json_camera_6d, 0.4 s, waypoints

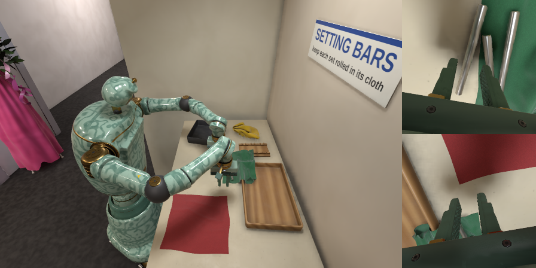R 101 222 897, 5 82 58, -99 -1 10, 24. L 94 125 1093, 4 82 57, 98 8 -19, 33. Base. Camera 786, -5 -82 -57
{"right": {"position": [0.101, 0.222, 0.897], "rotation": [-0.092, 0.579, -0.810, -0.994, -0.012, 0.104], "gripper": 0.024}, "left": {"position": [0.094, 0.125, 1.093], "rotation": [0.205, -0.567, 0.798, 0.978, 0.084, -0.192], "gripper": 0.033}, "base": [0.000, 0.000, 0.000]}

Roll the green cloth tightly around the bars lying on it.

{"right": {"position": [0.102, 0.222, 0.897], "rotation": [-0.094, 0.579, -0.810, -0.994, -0.013, 0.106], "gripper": 0.024}, "left": {"position": [0.095, 0.139, 1.100], "rotation": [0.205, -0.567, 0.798, 0.978, 0.083, -0.192], "gripper": 0.023}, "base": [0.000, 0.000, 0.000]}
